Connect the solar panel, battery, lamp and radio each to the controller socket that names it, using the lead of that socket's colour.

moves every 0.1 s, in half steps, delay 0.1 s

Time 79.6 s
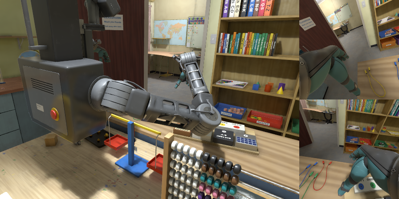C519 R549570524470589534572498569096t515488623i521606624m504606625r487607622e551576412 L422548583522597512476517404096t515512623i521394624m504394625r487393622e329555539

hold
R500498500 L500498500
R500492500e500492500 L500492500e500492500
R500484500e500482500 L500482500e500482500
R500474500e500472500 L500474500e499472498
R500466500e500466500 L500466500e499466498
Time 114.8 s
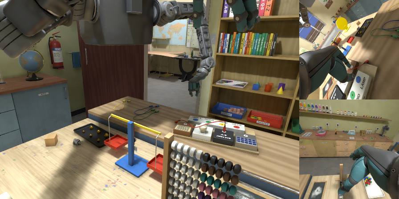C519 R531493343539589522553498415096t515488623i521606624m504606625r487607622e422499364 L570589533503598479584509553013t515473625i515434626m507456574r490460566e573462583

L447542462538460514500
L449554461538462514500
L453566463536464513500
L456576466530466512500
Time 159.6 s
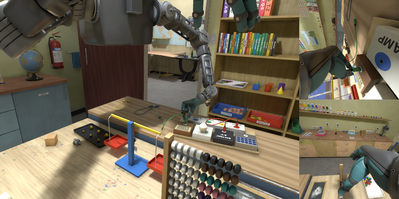C519 R531493343539589522553498415096t515488623i521606624m504606625r487607622e422499364 L553614500468562428591501459000t511460624i518446626m506455562r490457556e579506567

L504516500
L505516502
hold
hold
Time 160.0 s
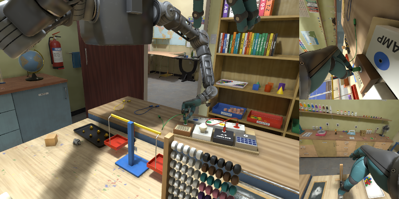C519 R531493343539589522553498415096t515488623i521606624m504606625r487607622e422499364 L553614500467562428591501459000t511460624i518446626m506455562r490457556e579507567

hold
L503510501
L504506498
L503502496
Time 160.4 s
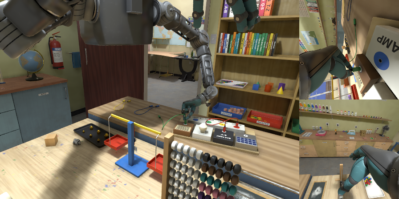C519 R531493343539589522553498415096t515488623i521606624m504606625r487607622e422499364 L553614500467562428591501459000t511460624i518446626m506455562r490457556e579507567

L503498496
hold
L504500498
hold
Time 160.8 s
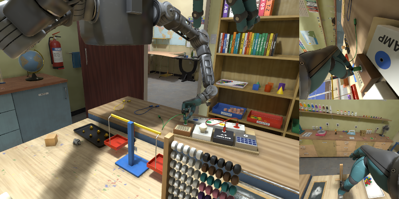C519 R531493343539589522553498415096t515488623i521606624m504606625r487607622e422499364 L554614500468562429591501459000t513460624i519446626m506455562r490457556e579506567

hold
Lt503490497i500513495m500500501
Lt502499499i499504498m500501505r500501504
Lt502509500i499492499m500502508r500502508
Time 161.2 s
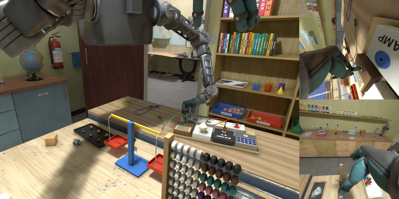C519 R531493343539589522553498415096t515488623i521606624m504606625r487607622e422499364 L554614500468562429591500460000t513461624i518446626m506455563r490457556e579506567

Lt502512500i498487499m500500506r500501507
Lt501512500i497486499m500500506r500501506
L500500500t500506500i498492500m500500505
Li499498500
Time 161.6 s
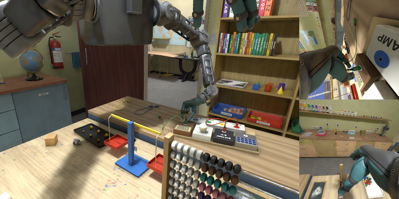C519 R531493343539589522553498415096t515488623i521606624m504606625r487607622e422499364 L554614500468562429591500460012t515472624i515434625m506456572r490459565e579506567

hold
L501496502i500501500
L503490505
L509482513
L513470521
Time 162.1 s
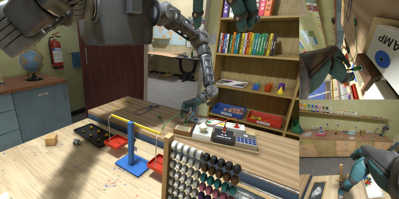C519 R531493343539589522553498415096t515488623i521606624m504606625r487607622e422499364 L554613500468562429591500460013t515473624i515433625m506457574r490460566e579505568

L513462527504500500500
L508458530511498499500
L496458527523494497500
L483460524537488497500
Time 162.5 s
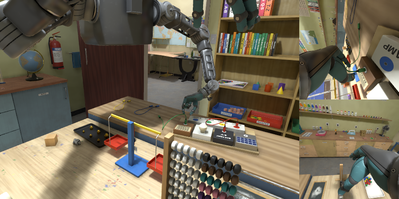C519 R531493343539589522553498415096t515488623i521606624m504606625r487607622e422499364 L556606505469565430592501460013t515473624i515433625m506457574r490460566e580498571

L473462522547486496500
L467466523554484495500
L462476523555484495500
L460490522555484495500
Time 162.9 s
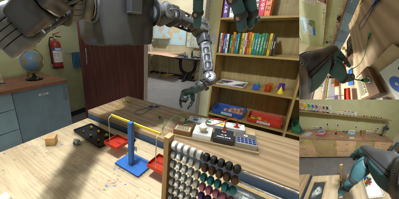C519 R531493343539589522553498415096t515488623i521606624m504606625r487607622e422499364 L552599510477584450595509470013t515473624i515433625m506457574r490460566e580487575

L456510524556484496500
L455526527558482495500
L454538530557482494500
L453542530557484494500
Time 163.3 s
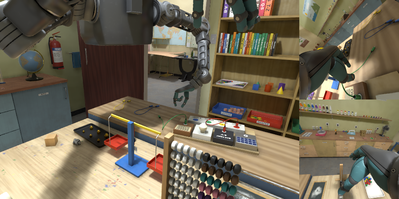C519 R531493343539589522553498415096t515488623i521606624m504606625r487607622e422499364 L544601517484597484598514485013t515473624i515433625m506457574r490460566e580489574

L454544530557484494500
L454544528558484495500
L454546530558482495500
L453546530557482494500
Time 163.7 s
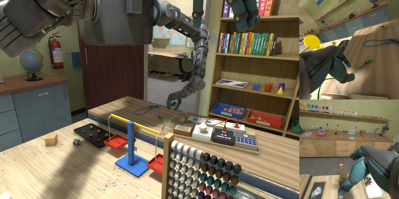C519 R531493343539589522553498415096t515488623i521606624m504606625r487607622e422499364 L535610524488597521599512502013t515473624i515433625m506457574r490460566e580501569

L455546531555484493500
L458544528551486495500e489562456
L467536523543488496500
L477524516532490497500
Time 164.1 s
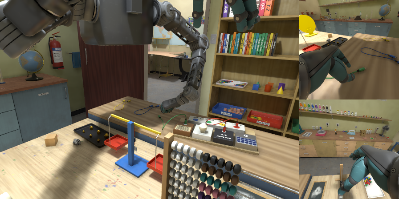C519 R531493343539589522553498415096t515488623i521606624m504606625r487607622e422499364 L526618531487583554599504516013t515473624i515433625m506457574r490460566e578514561

L487514511519494497500
L494506505
L498502501
hold
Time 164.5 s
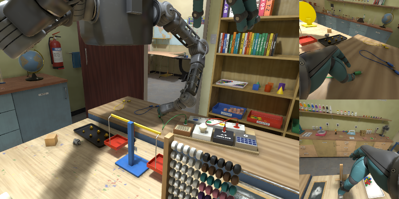C519 R531493343539589522553498415096t515488623i521606624m504606625r487607622e422499364 L523622534486574566598500521013t515473624i515433625m506457574r490460566e576520557

hold
L496508513
L489518528
L481530543
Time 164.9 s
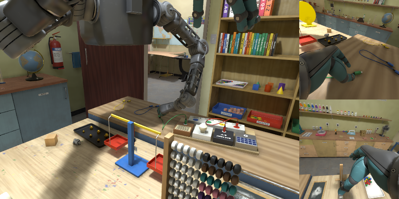C519 R531493343539589522553498415096t515488623i521606624m504606625r487607622e422499364 L522623535486574565598500521013t515473624i515433625m506457574r490460566e576520557

L479536547500502500500
L484536535
L492534515
L498526501
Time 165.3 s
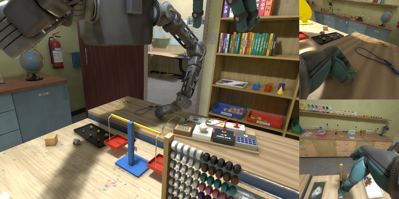C519 R531493343539589522553498415096t515488623i521606624m504606625r487607622e422499364 L519629543487574566598500520013t515473624i515433625m506457574r490460566e574522559

L500520500
hold
L501508502
Lt499496499i500504499m500500499r500500499
Lt499491498i501508498m500500497r500500497
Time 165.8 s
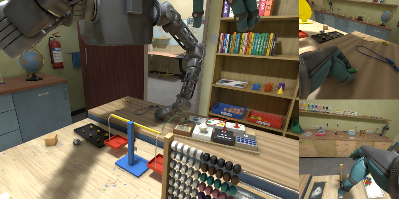C519 R531493343539589522553498415096t515488623i521606624m504606625r487607622e422499364 L519632543486574566598500520013t517473624i516434625m506457574r490460566e572524557

Lt499489497i501510497
Lt499487497i501513497m500500497r500500497
Lt499490497i501510497m500500497r500500497
Lt499491497i501510497m500500497
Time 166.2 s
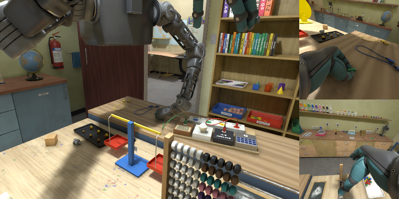C519 R531493343539589522553498415096t515488623i521606624m504606625r487607622e422499364 L519632543486574566598500520002t518465622i517441623m506457571r490460563e572525557

Lt499490497i501510497m500500497r500500497
Lt499490497m500500497
Li501510497m500500497r500499497
Lt499489497i501511497m500500497
hold
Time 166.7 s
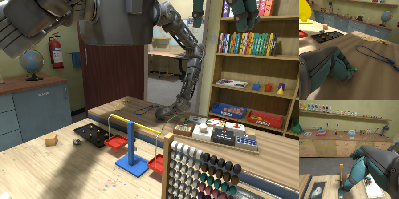C519 R531493343539589522553498415096t515488623i521606624m504606625r487607622e422499364 L519632543486574566598500520000t518465623i517442624m506457566r490459559e572525557

Lt499488496i501511496m500499498r500499499
hold
hold
L503502501i502511496m500499499r500499499
L503494501
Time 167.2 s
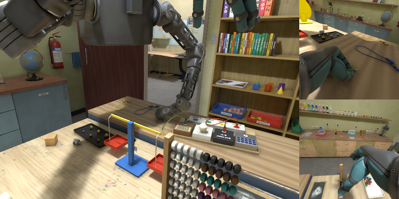C519 R531493343539589522553498415096t515488623i521606624m504606625r487607622e422499364 L518632543486574566598500520001t517465623i516442624m507456564r490458557e572525557

L505476497497500499500
R500500500 L511456495495500498500t500490497i501510497
L523434488490500498500t500495499i500505499
L535420485485498496500t500497499i500504499
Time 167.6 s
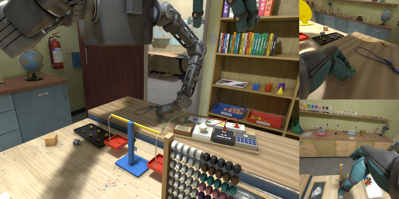C519 R531493343539589522553498415096t515488623i521606624m504606625r487607622e422499364 L520626543487576564598500520001t516465623i516442624m507455563r490457556e574521559

L551418477478498496500
L564426472470498493500t500494499i501506498
L580440464462500492500t501492498i501507497
L589450460458498492500t501490497i502509497
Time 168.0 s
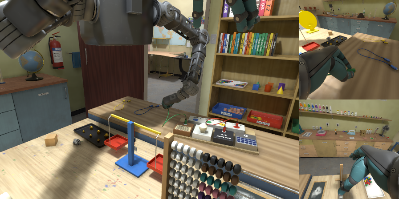C519 R531493343539589522553498415096t515488623i521606624m504606625r487607622e422499364 L531611537490586549598499521002t516465623i516442624m507455563r490457556e579505568

L593458458457498490500t501489496i502510496
L593460458457498490500t501494498i501505498
L589470462454500489500t501497499i500504499
L580480467452498488500
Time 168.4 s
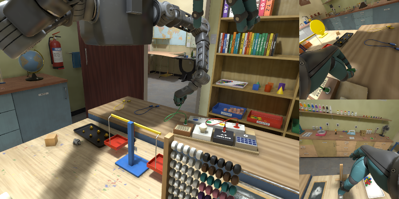C519 R531493343539589522553498415096t515488623i521606624m504606625r487607622e422499364 L550603528496598522598500522001t516464623i516441624m507455563r490457556e580489575

L568496475447498488500t500496499i500505499
L557508480445498488500m500500501
L550518484444500486500t501495499i501506498
L550522484444500486500
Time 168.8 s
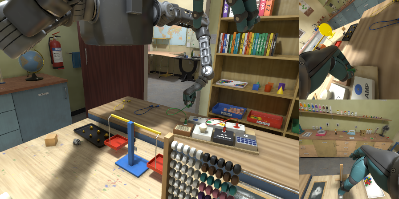C519 R531493343539589522553498415096t515488623i521606624m504606625r487607622e422499364 L563602521503599485597500524002t516465623i516441625m507455563r490457556e579480578

L555526481444500486500i501505498
L563528478442500487500
L572528470441500485500t501493498i501507498
L580528467443498484500t501491498i501508498m500500499
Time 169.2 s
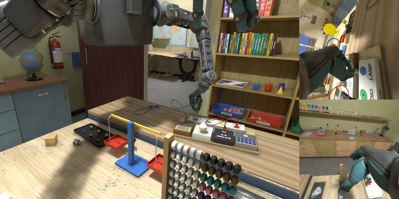C519 R531493343539589522553498415096t515488623i521606624m504606625r487607622e422499364 L575607516512585449597500524002t517465624i516442624m507455564r490457556e579482578

L575530467451498487500t501490497i501510497
L561530474462500490500t502489496i502512496
L536524482477500494500t500486495i502514495
L518518491487500497500i503515495
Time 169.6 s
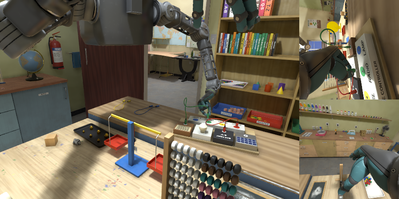C519 R531493343539589522553498415096t515488623i521606624m504606625r487607622e422499364 L589612509518564426597500524001t517464623i516442625m507455563r490457556e579495573

Lt499491497i501510497
L502504499499500498500t500495499i501506499
Li500506498
Lt500494499m500500501
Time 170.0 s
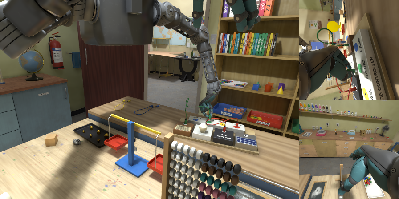C519 R531493343539589522553498415096t515488623i521606624m504606625r487607622e422499364 L590614509519562424597500524001t515465624i516442625m507455562r490457556e579500572

hold
hold
L501502502504500509500
L502504504509500518500
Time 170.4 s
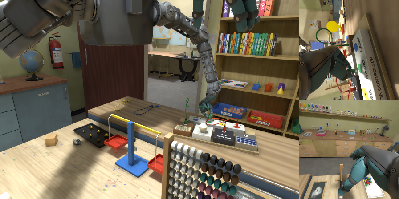C519 R531493343539589522553498415096t515488623i521606624m504606625r487607622e422499364 L590614509519562424597500524001t515465624i516442625m507455563r490457556e579500572

L501506502511500521500
L500508500509500518500
hold
L500502500504500503500
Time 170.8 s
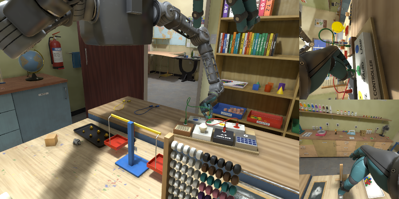C519 R531493343539589522553498415096t515488623i521606624m504606625r487607622e422499364 L590615509510569428596511524001t515465624i516442625m507455563r490457556e579502570

hold
hold
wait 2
L501502502
hold
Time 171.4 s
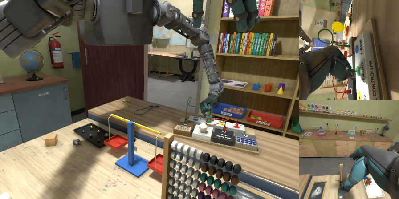C519 R531493343539589522553498415096t515488623i521606624m504606625r487607622e422499364 L590615509510569429596511525001t515465624i516442625m507455563r490457556e579502569

L499504503
L498504501
L498506501
L500506500
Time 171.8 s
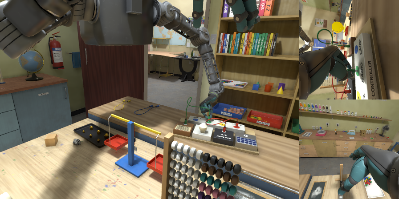C519 R531493343539589522553498415096t515488623i521606624m504606625r487607622e422499364 L590616510510569429596511525001t515465624i516442625m507455563r490457556e579502569

L500508500
L499508498
L499508498t502491497i502509497
Lt503490497i502511497
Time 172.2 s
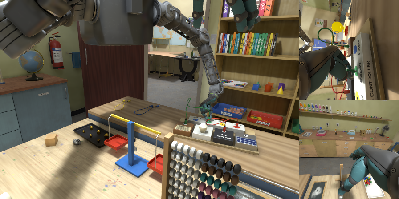C519 R531493343539589522553498415096t515488623i521606624m504606625r487607622e422499364 L590617510510569429596511524001t513464624i516442625m507455563r490457556e579504569

Lt503488496i502512496
Lt503487496i502514495m500500499
Lt503485495i502516494
L502504499t504484495
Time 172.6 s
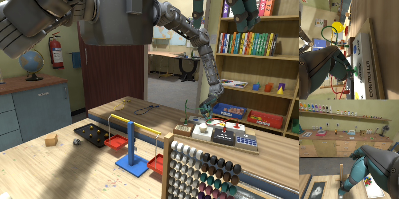C519 R531493343539589522553498415096t515488623i521606624m504606625r487607622e422499364 L590617510510569429596511524000t513463624i516442625m507455563r490457556e579504569

Li503516494
hold
hold
hold
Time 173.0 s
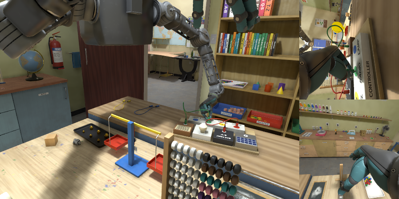C519 R531493343539589522553498415096t515488623i521606624m504606625r487607622e422499364 L590617510510569429596511524000t512462624i516442625m507455562r490457556e579504568

L501504497
hold
L498504496t502492497i501509497
L498502496t503490496i502511496
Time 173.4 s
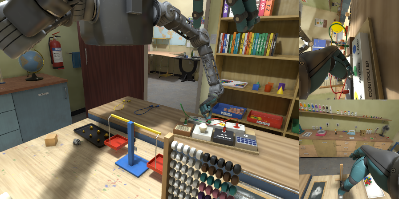C519 R531493343539589522553498415096t515488623i521606624m504606625r487607622e422499364 L590618509510569429596511525000t514457622i517448624m507455562r490457556e579504568

Lt501501502i499499502m499501512r500503510
Li499500502
Lt501499502i499502501
Lt501497499i500505498
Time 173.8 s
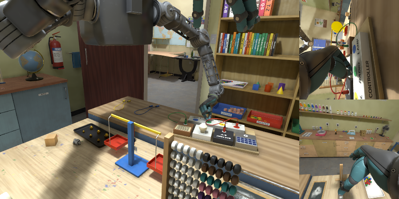C519 R531493343539589522553498415096t515488623i521606624m504606625r487607622e422499364 L589618509510569429596511525000t514459624i517447626m506457571r490460563e579505568

Lt502492497i502509497m500500499r500499500
L500492504t502495497i501504498
L499484512t501502499i499493500m501500500
L500470522501498502500t501509500i498485501m500500501r500500501
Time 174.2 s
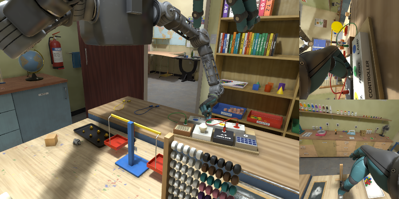C519 R531493343539589522553498415096t515488623i521606624m504606625r487607622e422499364 L589618509510569429596511524000t514461625i518451625m506456573r490459565e579504568

L496460529502498504500t501509500i498484501
L488456529507492510500i499491500
L474458524515486517500
L458466519523480524500
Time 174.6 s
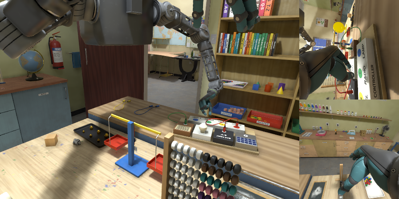C519 R531493343539589522553498415096t515488623i521606624m504606625r487607622e422499364 L589611514510571430595513527008t515469624i516436626m506456574r490459566e579496573

L446472513529476530500
L442476509531472536500
L440478505534470537500
L440480505535470538500
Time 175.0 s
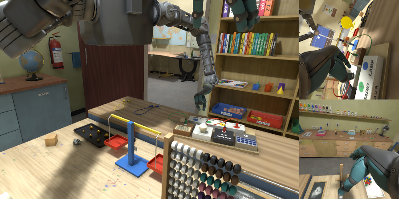C519 R531493343539589522553498415096t515488623i521606624m504606625r487607622e422499364 L579605518505584446586524545009t515470624i516437625m506456574r490459566e579487577

L440482505535470538500
L439492504534470537500
L438504502534470537500
L435520499532470538500
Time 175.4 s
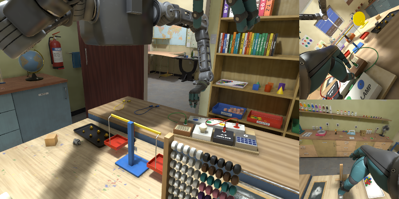C519 R531493343539589522553498415096t515488623i521606624m504606625r487607622e422499364 L566602520491594468566530568009t515470624i516437625m506456574r490459566e578481579

L436530498532472538500
L441540498530474534500
L447546497528478529500
L455550500521482521500
